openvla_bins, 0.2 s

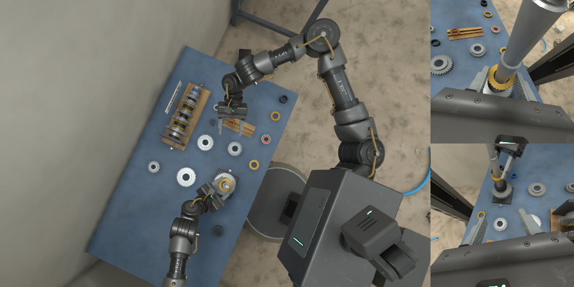R 60 -47 1033, -5 83 56, -100 -7 1, 69. L 40 176 1074, 62 -37 69, 59 80 -10, 55. Camera 1231, 0 -11 -99

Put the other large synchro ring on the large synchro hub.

128 128 128 128 128 128 161 128 129 138 128 128 128 97
